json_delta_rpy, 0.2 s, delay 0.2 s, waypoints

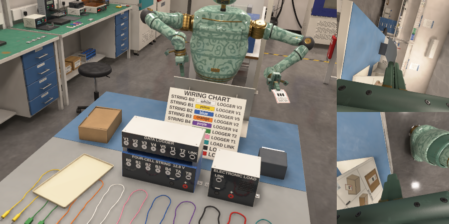R 448 -187 192, 0 17 -98, -100 0 0, 0. L 448 374 163, 99 11 -11, 10 2 99, 0. Base. Camera 2277 24 893, -88 -14 -46, -18 98 5

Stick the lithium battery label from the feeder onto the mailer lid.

{"right": {"position": {"x": 0.3, "y": 0.8, "z": -0.5}, "rotation": {"roll": 0.0, "pitch": -0.2, "yaw": -0.1}}, "left": {"position": {"x": 1.0, "y": 0.5, "z": -0.3}, "rotation": {"roll": 0.0, "pitch": 0.1, "yaw": 0.0}}, "base": {"forward": -6.4, "left": -51.3, "turn_left": 0.4}}
